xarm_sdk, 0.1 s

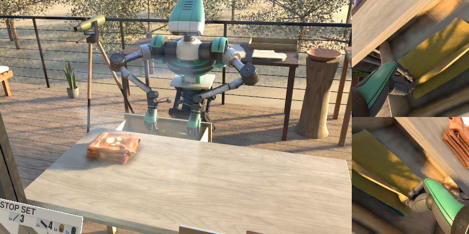R 418 -132 731, -23 -3 -97, 97 7 -23, 0, tips 15 40 124, 21 51 126, 3 48 126, -13 47 122, -28 49 109. L 410 103 728, -24 -6 -97, -97 -1 24, 0, tips 15 -40 125, 21 -55 127, 3 -55 127, -12 -47 122, -27 -49 109. Base. Camera 2128 572 1733, -85 -28 -45, -30 95 -4
right.set_servo_cartesian([418.4, -132.2, 730.7, -166.6, 1.0, 94.3])
right.set_gripper_position(0)
right.move_thumb(14.8, 40.2, 123.9)
right.move_index(21.4, 51.0, 125.9)
right.move_middle(2.7, 48.2, 125.9)
right.move_ring(-12.7, 47.2, 121.6)
right.move_little(-28.0, 49.4, 109.2)
left.set_servo_cartesian([410.3, 103.2, 727.6, 165.8, -3.2, -88.8])
left.set_gripper_position(0)
left.move_thumb(14.5, -40.2, 124.8)
left.move_index(20.8, -55.1, 126.7)
left.move_middle(2.8, -54.7, 126.6)
left.move_ring(-12.5, -46.9, 122.1)
left.move_little(-27.0, -49.2, 109.0)
base.move(0.0, 0.0, 0.0)

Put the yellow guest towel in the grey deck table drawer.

right.set_servo_cartesian([416.4, -132.2, 730.4, -166.1, 0.9, 93.8])
right.set_gripper_position(1)
right.move_thumb(20.8, 77.2, 102.9)
right.move_index(18.2, 25.4, 112.6)
right.move_middle(5.3, 36.0, 119.0)
right.move_ring(-12.7, 47.9, 121.7)
right.move_little(-27.7, 49.6, 109.2)
left.set_servo_cartesian([409.2, 103.3, 727.3, 164.8, -2.7, -89.2])
left.move_thumb(20.8, -81.5, 100.9)
left.move_index(18.5, -29.2, 114.6)
left.move_middle(4.8, -40.6, 119.2)
left.move_ring(-12.5, -47.1, 122.0)
base.move(0.0, 0.1, 0.0)
